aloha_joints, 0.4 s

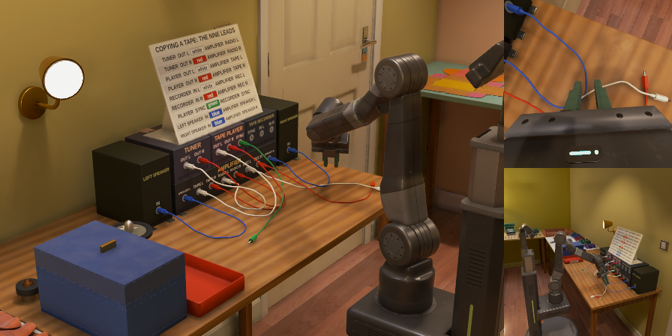R joints 15 15 103 -32 45 67, 461 -247 876, 24 -45 -86, -88 -47 0, 21. Torso joints 242. Base. Camera -775 1728 1738, 58 -74 -35, -79 -62 -1
[0.254, 0.261, 1.795, -0.552, 0.785, 1.165, 0.19, 0.242, 0.000, 0.000, 0.000]

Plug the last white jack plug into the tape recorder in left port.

[0.265, 0.259, 1.817, -0.612, 0.922, 1.482, 0.19, 0.242, 0.000, 0.000, 0.000]
